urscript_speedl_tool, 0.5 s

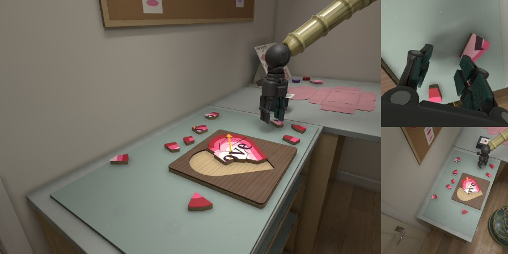R 312 349 875, 1 100 0, 96 -1 28, 51. Camera 417, -2 40 92, 100 4 0

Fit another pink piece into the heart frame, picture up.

speedl(in_tool([0.058, 0.096, 0.024, 0.04, -0.01, 0.12]), a=5)
rq_move(139)
